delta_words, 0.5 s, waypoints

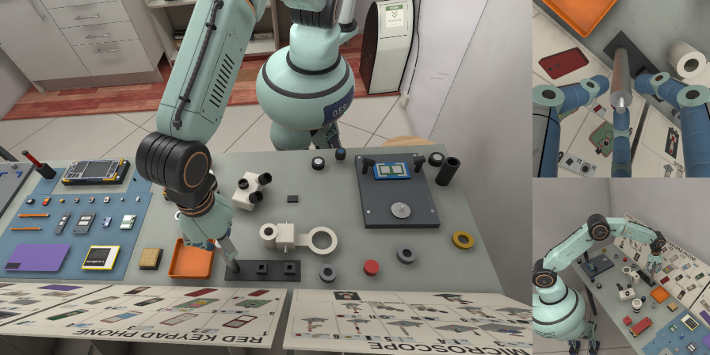R -162 541 262, 0 100 0, 98 0 20, 31, tips 0 -22 147, 20 12 147, -21 13 146. Base. Camera 1514, -10 79 61, 99 13 0

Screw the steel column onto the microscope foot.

R right 0 close 27t500507499i494496499m506496500 B500500500
